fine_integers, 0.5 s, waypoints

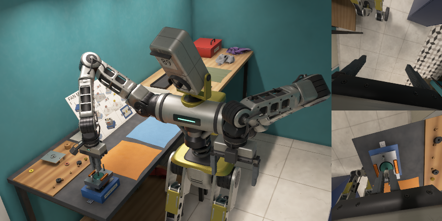R 302 -340 130, 0 0 -100, 0 -100 0, 15. L 364 270 335, 0 0 -100, 0 100 0, 110. Base. Camera 1102 480 970, -76 -44 -47, -47 88 -7
30154,-33970,12965,31411,-19,-5,1459,36405,26965,33515,-9,31403,0,11000,0,0,0

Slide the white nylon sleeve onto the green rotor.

30145,-33981,11016,31398,-14,11,976,36381,26963,33516,-9,31405,-2,11000,-16,0,0
